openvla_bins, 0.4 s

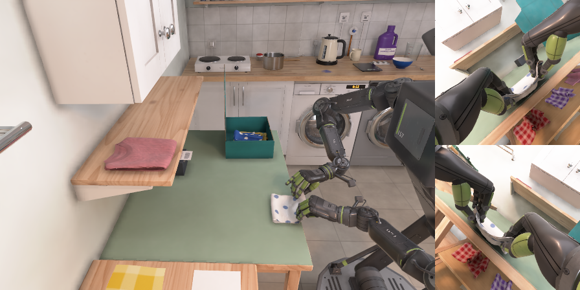R 317 201 1155, -61 77 17, -69 -42 -58, 0, tips 15 37 125, 21 49 125, 3 48 126, -12 46 121, -28 88 110. L 308 249 1077, -58 48 66, 66 75 4, 0, tips 15 -33 124, 21 -47 125, 3 -47 125, -13 -47 122, -28 -49 109. Base. Camera 1625, -3 -86 -51

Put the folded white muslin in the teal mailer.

119 113 119 133 131 116 0 128 128 128 128 128 128 128 128 128 128 128 128 128 128 128 119 113 120 122 139 119 0 128 128 128 128 128 128 128 128 128 128 128 128 128 128 128 128 128 128
